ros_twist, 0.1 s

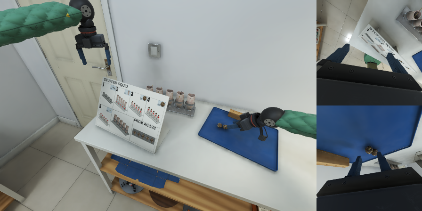R 683 -416 61, 51 35 -78, -56 83 0, 45. L 806 297 375, 0 0 -100, 0 -100 0, 110. Base. Camera 148 -2 637, 78 0 -63, 0 -100 0

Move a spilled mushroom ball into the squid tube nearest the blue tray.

right_twist: {linear: {x: 0.020, y: 0.009, z: -0.044}, angular: {x: 0.05, y: -0.08, z: 0.13}}
right_gripper: {position: 0.045}
left_twist: {linear: {x: 0.000, y: 0.000, z: 0.000}, angular: {x: 0.00, y: 0.00, z: 0.00}}
left_gripper: {position: 0.110}
cmd_vel: {linear: {x: 0.000, y: 0.000}, angular: {z: 0.00}}
